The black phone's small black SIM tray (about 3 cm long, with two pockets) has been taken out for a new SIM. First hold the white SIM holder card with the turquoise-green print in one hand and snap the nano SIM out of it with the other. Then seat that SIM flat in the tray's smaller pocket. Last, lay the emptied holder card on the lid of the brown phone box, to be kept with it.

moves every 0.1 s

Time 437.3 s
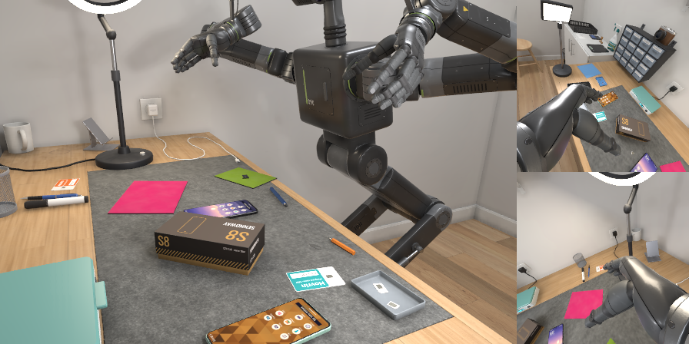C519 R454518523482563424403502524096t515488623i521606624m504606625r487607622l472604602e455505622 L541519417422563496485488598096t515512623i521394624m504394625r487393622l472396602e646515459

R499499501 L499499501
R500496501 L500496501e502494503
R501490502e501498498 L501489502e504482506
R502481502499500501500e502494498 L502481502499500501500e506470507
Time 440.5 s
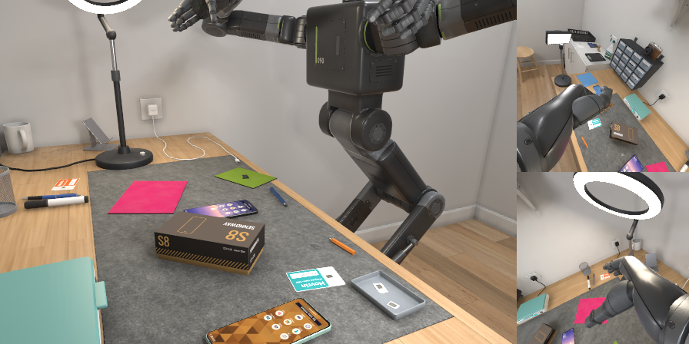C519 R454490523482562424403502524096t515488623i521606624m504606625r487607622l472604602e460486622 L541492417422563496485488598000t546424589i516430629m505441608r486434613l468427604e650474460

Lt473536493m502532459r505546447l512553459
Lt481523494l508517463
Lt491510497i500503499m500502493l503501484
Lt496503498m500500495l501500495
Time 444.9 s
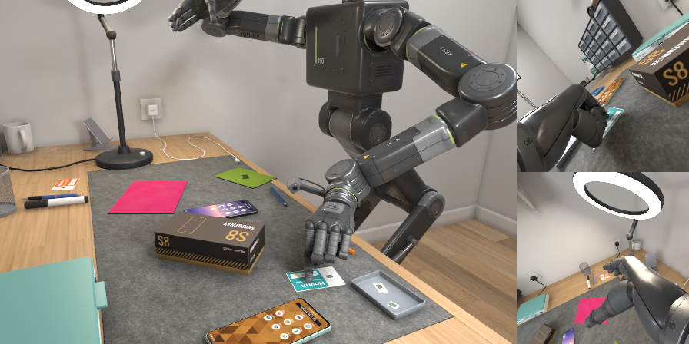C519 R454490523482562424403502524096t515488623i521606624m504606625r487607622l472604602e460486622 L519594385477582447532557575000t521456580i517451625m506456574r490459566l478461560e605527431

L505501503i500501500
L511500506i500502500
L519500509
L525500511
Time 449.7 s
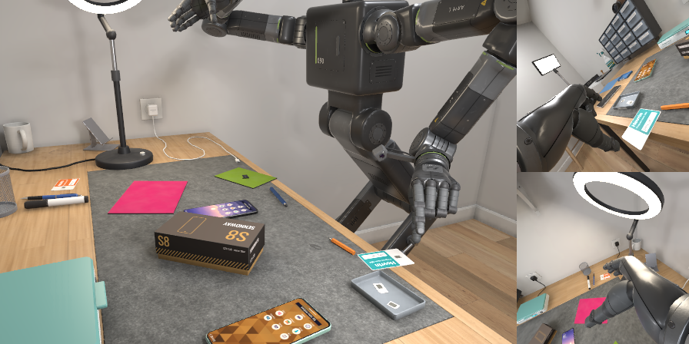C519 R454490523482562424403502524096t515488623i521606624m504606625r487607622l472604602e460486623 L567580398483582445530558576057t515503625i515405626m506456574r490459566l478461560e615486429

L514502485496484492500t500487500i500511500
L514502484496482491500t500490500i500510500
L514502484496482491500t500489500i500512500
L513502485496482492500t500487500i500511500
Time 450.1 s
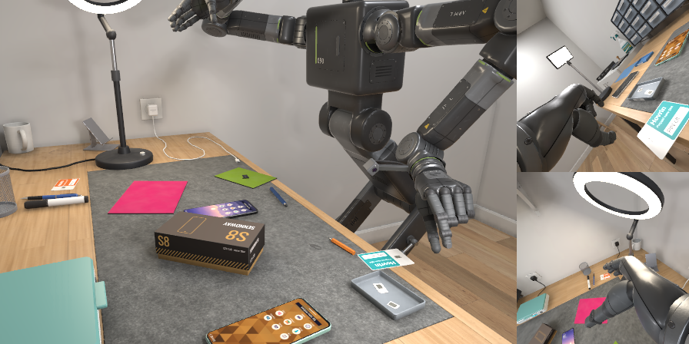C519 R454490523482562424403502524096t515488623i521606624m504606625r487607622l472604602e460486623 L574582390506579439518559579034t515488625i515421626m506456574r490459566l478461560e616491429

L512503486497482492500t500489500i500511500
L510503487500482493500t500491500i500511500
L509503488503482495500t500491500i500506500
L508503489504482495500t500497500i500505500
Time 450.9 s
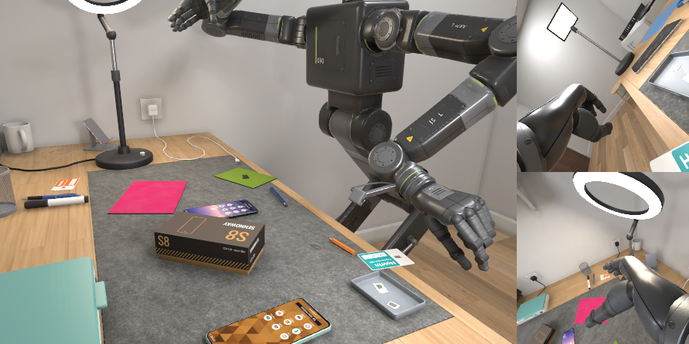C519 R454490523482562424403502524096t515488623i521606624m504606625r487607622l472604602e460486623 L583585382545580462482550585012t515473624i516435626m506456574r490460566l479461559e615505428

L506501497508483499500i499498500
L506501499510484501500
L507500500511485502500r500499500
L507500501512485503500
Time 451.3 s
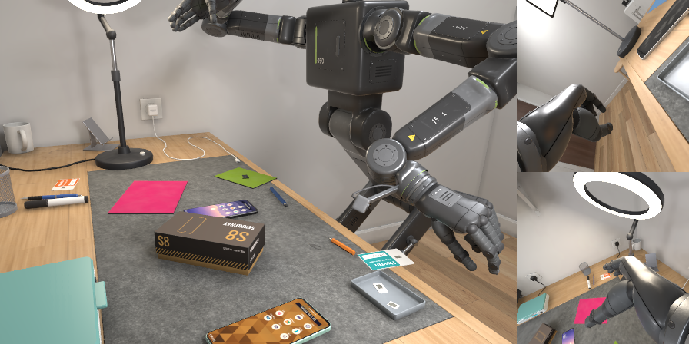C519 R454490523482562424403502524096t515488623i521606624m504606625r487607622l472604602e460486623 L586586382551584482465539585013t515473625i515434625m506456574r490460566l479461559e613507428

L506500502512485503500
L505499503512485503500l500500501
L504499505512485503500
L503499505512486505500
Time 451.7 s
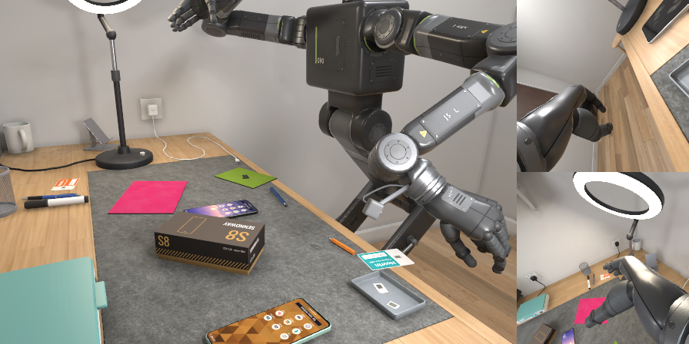C519 R454490523482562424403502524096t515488623i521606624m504606625r487607622l472604602e460486623 L588587384548587508446523581013t515473625i515434625m506456574r490460566l479461560e612508428

L502499505512488507500
L502498505513489509500
L501498506513489510500
L500499506513489510500
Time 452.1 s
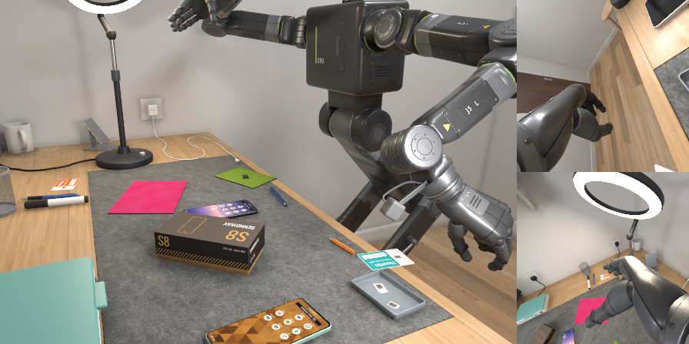C519 R454490523482562424403502524096t515488623i521606624m504606625r487607622l472604602e460486623 L588587387534589531431501573013t515473625i515434625m506456574r490459566l479461560e613506428

L499499506513489510500
L498499506513489510500
L497500506512490511500
L496501506512490512500
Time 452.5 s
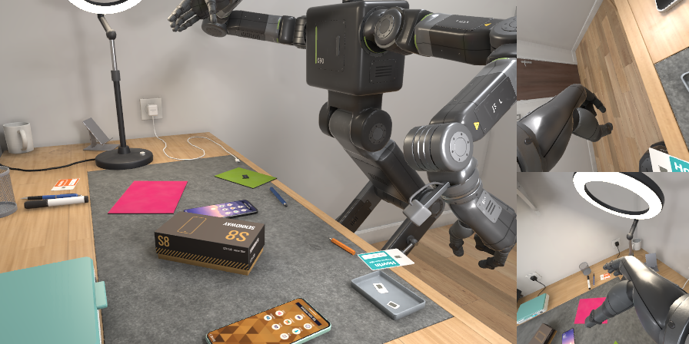C519 R454490523482562424403502524096t515488623i521606624m504606625r487607622l472604602e460486623 L586588390512584553422475558013t515473625i515434625m506456574r490459566l479461560e613505428

L496500505511491513500
L496501505509492515500
L496501505508493516500
L495501505509493516500
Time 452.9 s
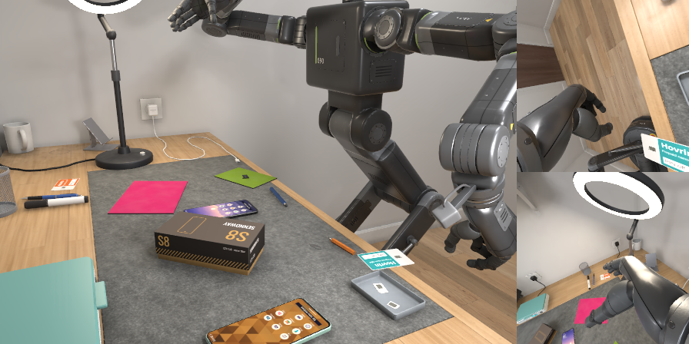C519 R454490523482562424403502524096t515488623i521606624m504606625r487607622l472604602e460486623 L584588393489576564424452544013t515473625i515434625m506456574r490459566l479461560e614502428

L494502504509492516500
L494503504509492516500
L494504503509493515500
L494504503509493516500
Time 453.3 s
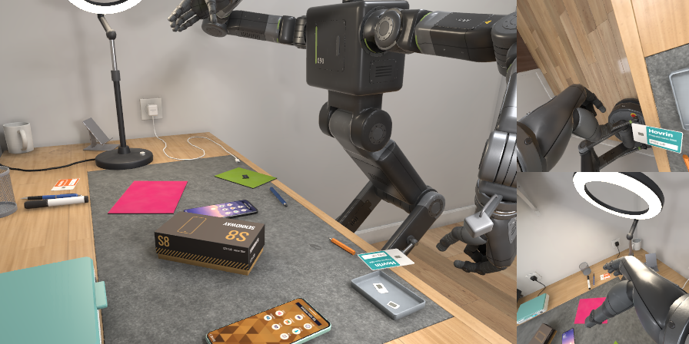C519 R454490523482562424403502524096t515488623i521606624m504606625r487607622l472604602e460486623 L580589394466562571433431528013t515473625i515434625m506456574r490459566l479461560e614503428

L494504503507493517500
L495504502505492517500
L495504502503492517500
L495505501502493518500
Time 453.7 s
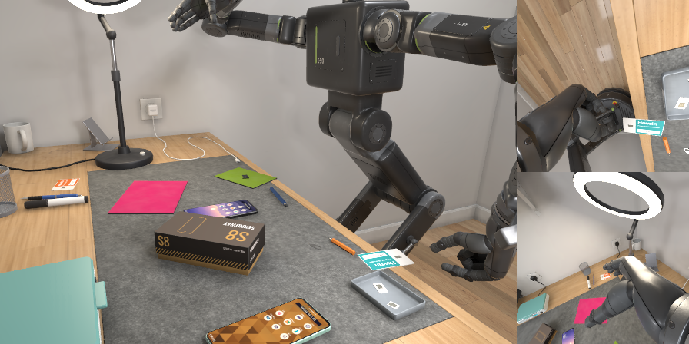C519 R454490523482562424403502524096t515488623i521606624m504606625r487607622l472604602e460486623 L578591395448547571448416517013t515473625i515434625m506456574r490459566l479461560e615505428

L496505500502493518500
L495506499502493518500
L495505499502492518500
L495506500502493518500
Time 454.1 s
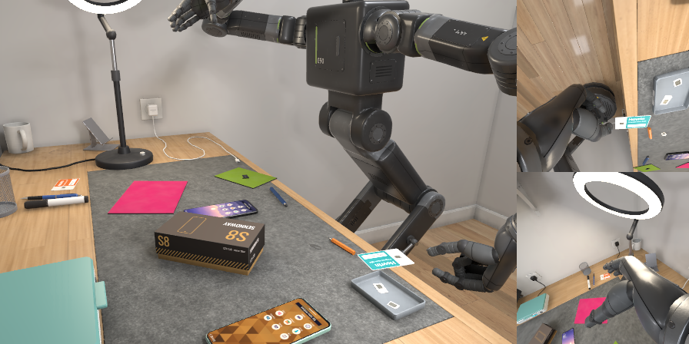C519 R454490523482562424403502524096t515488623i521606624m504606625r487607622l472604602e460486623 L575593394429527565473404509013t515473625i515434625m506456574r490459566l479461560e615510429

L494506499502493519500
L494506500502493518500
L496504500501494513500e500527508
hold
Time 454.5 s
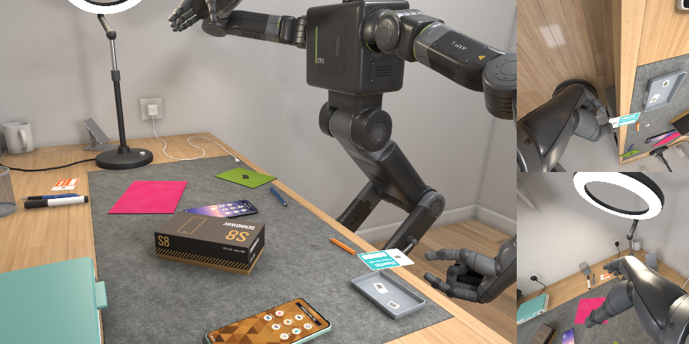C519 R454490523482562424403502524096t515488623i521606624m504606625r487607622l472604602e460486623 L573595393420510559492400506013t515473625i515434625m506456574r490459566l479461560e615522432

hold
hold
L494499505
L490500509501500500500e506497502
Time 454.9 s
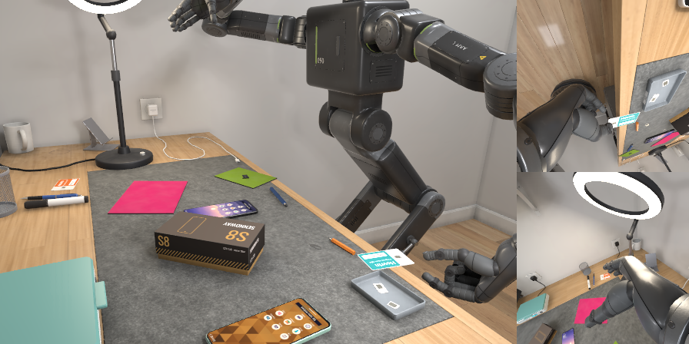C519 R454490523482562424403502524096t515488623i521606624m504606625r487607622l472604602e460486623 L572595393420509559493400506013t515473625i515434625m506456574r490459566l479461560e616522433

L488501511e508499504
L488501511e508499503
L488501511e507498503
L489500510e506499502
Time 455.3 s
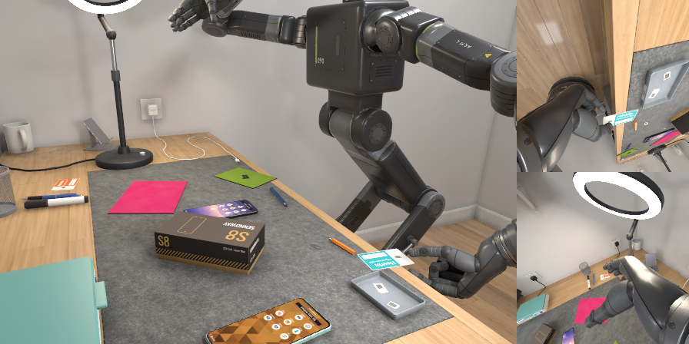C519 R454490523482562424403502524096t515488623i521606624m504606625r487607622l472604602e460486623 L567596398420508559493400505013t515473625i515434625m506456574r490459566l479461560e619521434

L493499507e504500501
L497499503
hold
hold
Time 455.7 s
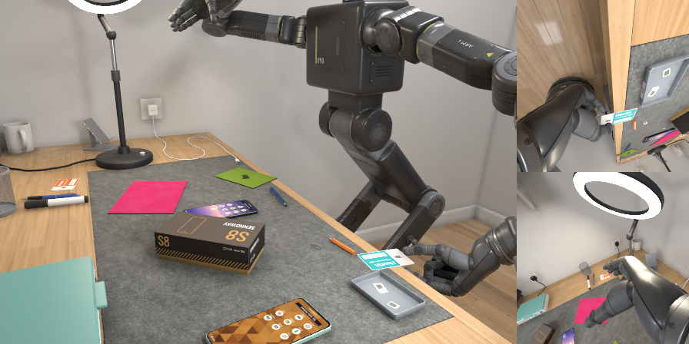C519 R454490523482562424403502524096t515488623i521606624m504606625r487607622l472604602e460486623 L565596399420509559493400505013t515473625i515434625m506456574r490459566l479461560e620520434

hold
Lt500494500i501505500
hold
Lt499494500i500505500
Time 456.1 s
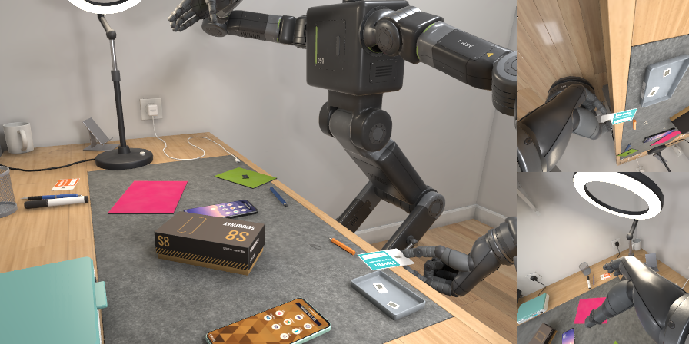C519 R454490523482562424403502524096t515488623i521606624m504606625r487607622l472604602e460486623 L566596399420508559493400505006t515468625i516438625m506456574r490459566l479461560e620520434

Lt500495500i500505500
Lt500495500i500505500
Lt500495500i500505500
Lt500494500i501505500
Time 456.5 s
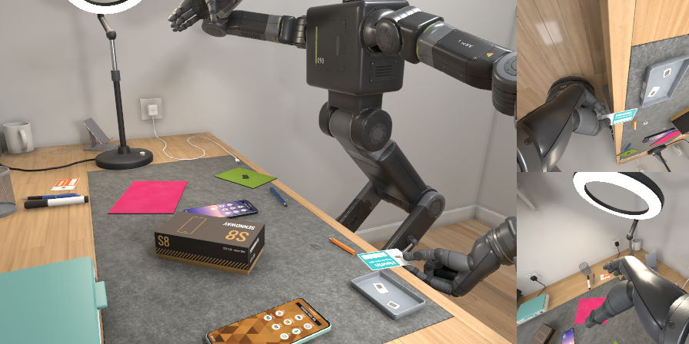C519 R454490523482562424403502524096t515488623i521606624m504606625r487607622l472604602e460486623 L566596399420508559493400505000t515463625i516443626m506456574r490459566l479461560e620520434

Lt500494500i501506500
Lt500497499i500504499
Lt500493497i501508497m500500498r500500498l500499498
Lt500492497i501508497m500500497r500500497l501500497
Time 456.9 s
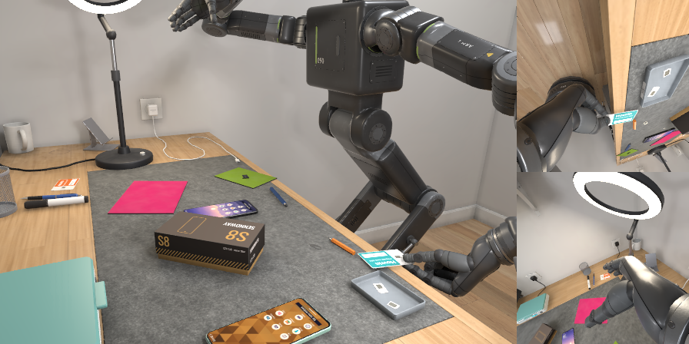C519 R454490523482562424403502524096t515488623i521606624m504606625r487607622l472604602e460486623 L566596399420508559493400505000t515459624i516447625m506456573r490459565l479461559e620520434

Lm500500497r500500497l501500497
Lt501492498m500500497r500500497l501500497
Lm500500497r500500497
Ri499500500m500493500r500499500 Lm500500497r500500497l500500498
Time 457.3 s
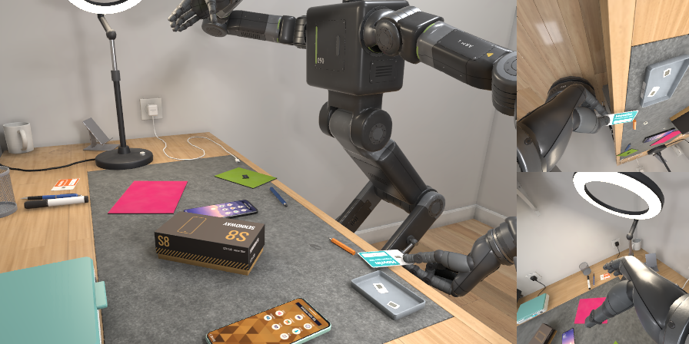C519 R454490523482562424403502524096t515488623i521606624m504606625r487607622l472604602e460486623 L566596399420508559493400505000t515458625i516447626m506456570r490460562l479461556e620520434

Ri497500500m500467494r500480501l501492504 Lm500500497r500500497l500500498
Ri495500500m501445473r501448487l503463506
Rm502451457r502439457l507440486 Lm500500497r500499498l500499498
Ri497500500m502475462r502461448l506449460
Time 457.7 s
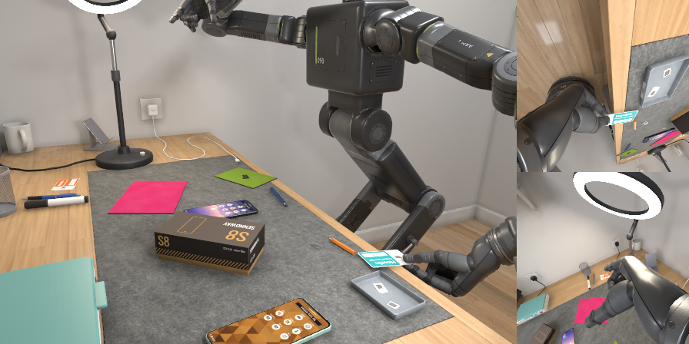C519 R454490523482562424403502524075t515488623i517604624m505550598r489552604l473562606e460486623 L566596399420508559493400505000t515458625i516447626m506456566r490460559l479460553e620520434

Rm501493480r502488463l506477456
Rm500498493r501499489l501497473 Lr500499499l500499499
Rm500500495r500500498l500500490
R499501500499500499500t500502501i500493502m500500496r500500497l500500496 L500497501t502490496i502510496l500499500
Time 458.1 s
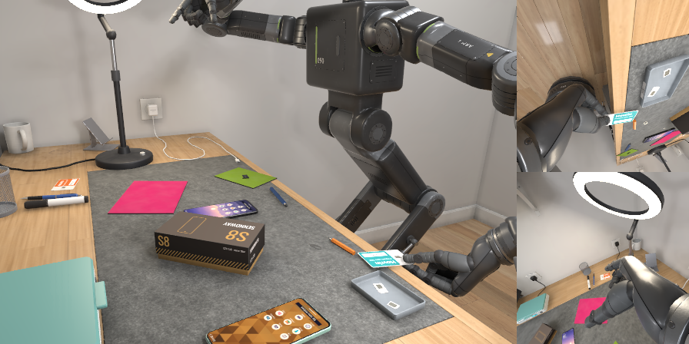C519 R454490523482562424403502524072t515488623i515605624m506544576r490540569l479539561e460486623 L566596399420508559493400505000t515458625i516447626m506456565r490458558l478459552e620520434

R498511497496501494500t500508501i500488501 L501486501t502482492i503518492e506489500
R497521494493502489500t500512501i500485501 L501475502t504473487i506527486e511477500
R497522494493502489500t500513501i500489500 L498473505t503473487m500499499r499499499e510472498
R498517495494502491500i500489500 L494477509i503527485l500500499e509477499
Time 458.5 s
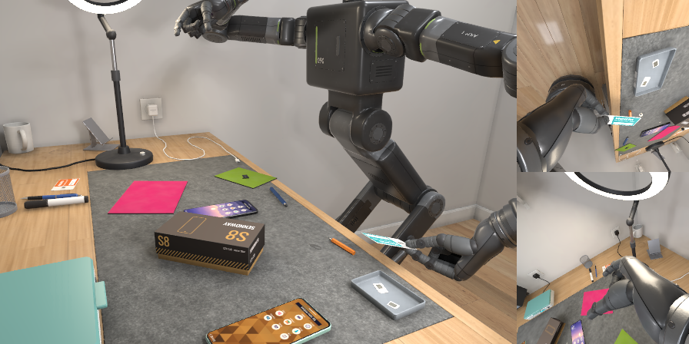C519 R454497521488558419405516526049t515502627i515587626m506543574r490540566l479539560e460492623 L565588400419509559493400505000t513457624i517448625m506455564r490458557l478458552e624513434

R498514496495502492500i500488500 L492479511t505474487i505527486m500499499e512482504
R499515495495502492500t500503498i500489500 L491478514t506474487m500500499r500499499e519492510
R499519495495502491500t500508499i500488500 L485474520501500500500e525501516
R499523494493503489500t500511500i500489500 L478469527e528509521
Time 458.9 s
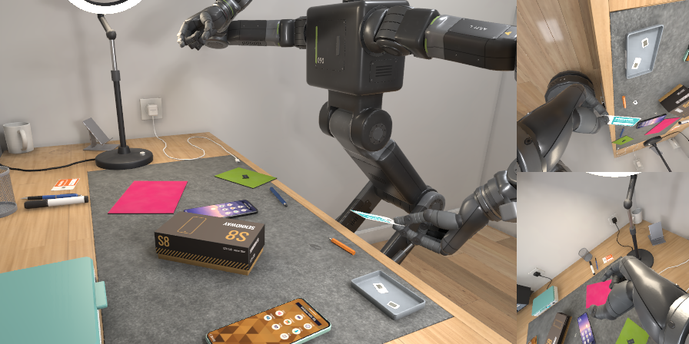C519 R454503518492553416408528527037t515507624i515574626m506543574r490540566l479539560e459497622 L561580405420509559492400504000t514457624i517448625m506455563r490457556l478459551e631508437

R499526494492504487500t500512500i500494500 L470470533e526515524
R499528493492504486500t500511500i500496500 L464475538499500500500e518520520
R500529494492505485500t500510500 L460484540e508521513
R500530494492505485500t499500500i500497499 L457491541500501500500e500524508
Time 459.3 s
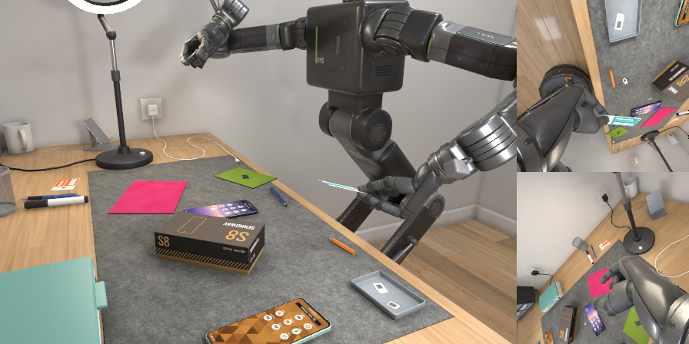C519 R454516515496543410419551528018t515522624i515567626m506543574r490540566l479539560e460506622 L546570422420509559492400505000t514457624i517448625m506455563r490457556l478459551e639515446

R502530494493505485500t500507498i501489497m500500499r500501498l500501499 L456495540500501500500e494526504
R502530495493505485500t500503500i499500500m500500501r500501500l500501500 L455497540499501499500t507474487e490516497
R503530496493506485500t500504500i499503501m500500501 L456499541
R504529497493506486500t500502501r500500501l500500501 L456499541
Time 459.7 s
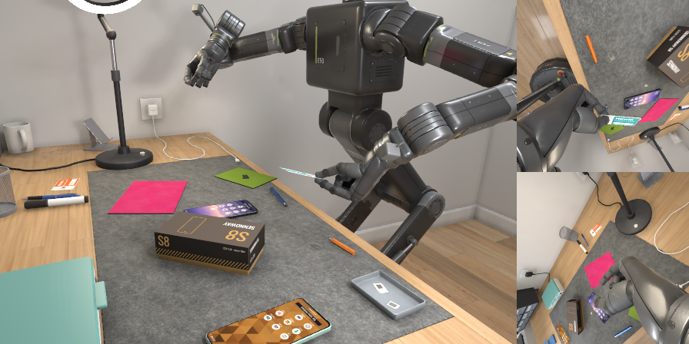C519 R455526512497536407431567528014t515525624i515565625m506543575r490541566l478540559e462516623 L530569437420511560491401506000t514457624i517448625m506455563r490457556l478459551e635522444

R505530498494506485500t500507498i501493498m500500498r500500499l500500499 L456499541
R505529498494506485500t500501500i500501500m500500499r500499500l500499500 L456499541500501499500
R505524499495506488500 L464500533e465469470
R504518499496504491500m500500501r500500501 L474500524499500499500e471478479
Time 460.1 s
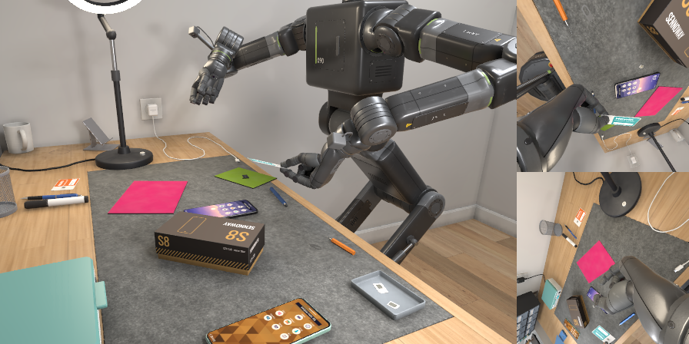C519 R457539511495528404450582526012t515528624i515565625m506543574r490540566l478539560e465525624 L511569454421511561491401506000t514457624i517448625m506455563r490457556l478459551e622513433

R504514500497503493500 L481500518e482502492
R504512501497503493500 L482500517e489525501
R505516501497504492500 L477500522e487542506
R506522501496505489500 L467500531e476553509
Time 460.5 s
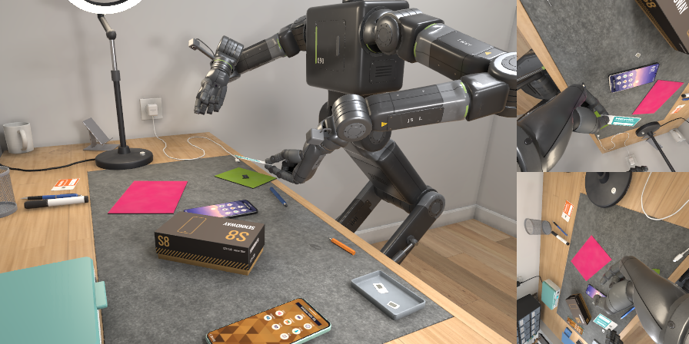C519 R459545511493524403461589525013t515527624i515566625m506543574r490540567l478539560e467530624 L503570462421511560491401506000t514457624i517448625m506455563r490457556l478459551e616521432

R508527501496506487500 L459499538499501499500e463556511
R509529502495507485500 L455498541t508474487
R511529502495508485500 L455499540499500499500
R512528502496508485500 L456499540
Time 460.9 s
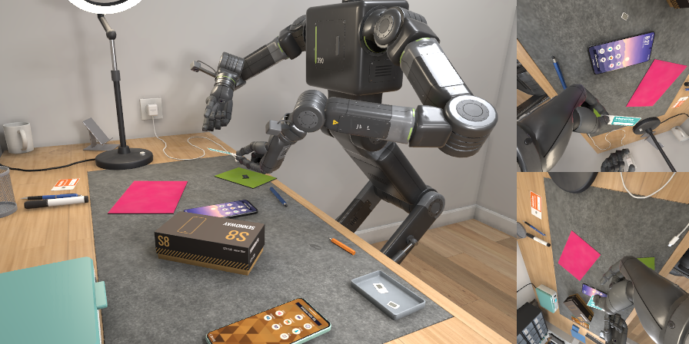C519 R463557511487519403483596521013t515527624i515566625m506543574r490540567l478539560e472538626 L485570478422513561490401507000t514457624i517448625m506455563r490457556l478459551e599542438

R513528502496508485500 L457499541499500499500
R512528503496508485500 L457499541
R510523503497506488500 L465499533
R506512502498503493500 L481498519
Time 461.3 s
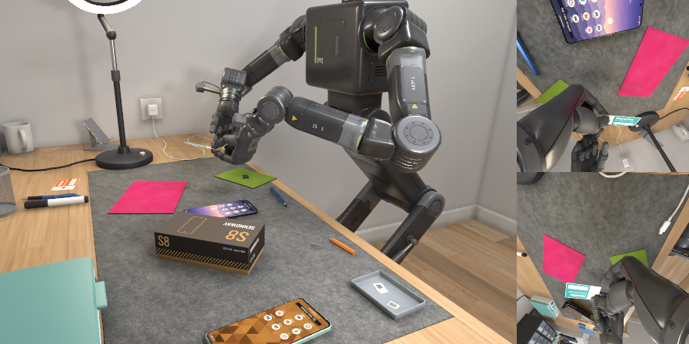C519 R467567512482518403502598518013t515527624i515566625m506543574r490540567l478539560e477545628 L470570492422514561489401508000t514457624i517448625m506455563r490457556l478459551e578554446

hold
R502499500500500500500
R501499500
hold
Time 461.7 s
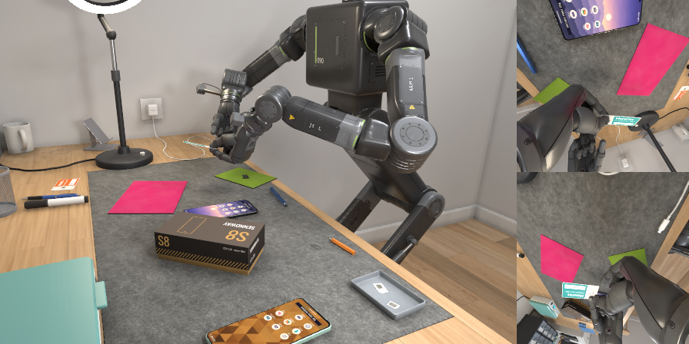C519 R467567512481517403504598517013t515527624i515566625m506543574r490540567l478539560e478546628 L469569494422514561489401508000t514457624i517448625m506455563r490457556l478459551e576554447

R500499501
L500500500
R500498502 L501500500
hold
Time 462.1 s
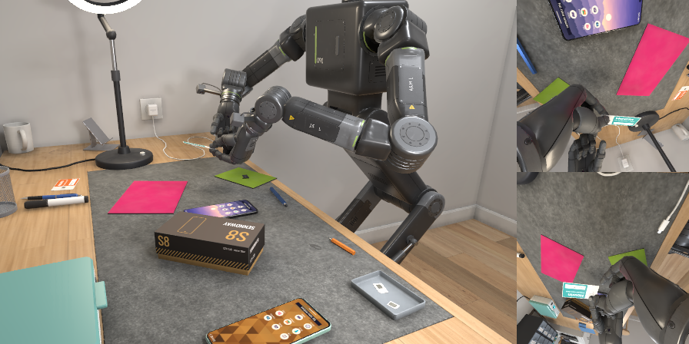C519 R467567512481517403504598517013t515527624i515566625m506543574r490540567l478539560e478546628 L469570494422514561489401508000t514457624i517448625m506455563r490457556l478459551e576554447

L501499500
hold
Lt509474487
R501500500 L500499500500501499500
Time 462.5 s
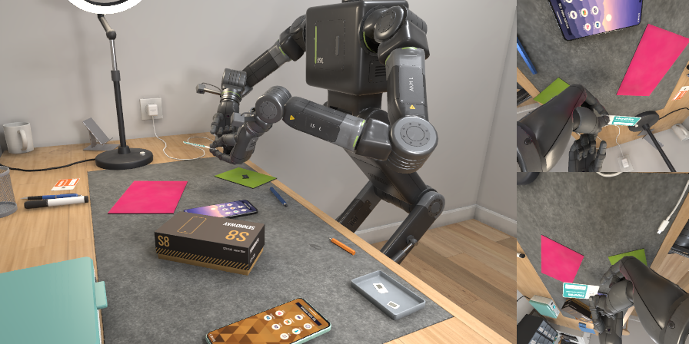C519 R467567512481517403503598517013t515527624i515566625m506543574r490540567l478539560e478546629 L469570493422514561489401508000t515457624i517448625m506455563r490457556l478459551e577554447

R502502499497501500500 L500499500503502494500
R503505498493503500500 L499499500506502489500
R503507498490504501500 L498498499508503486500
R503507498490504501500 L498498499508503486500
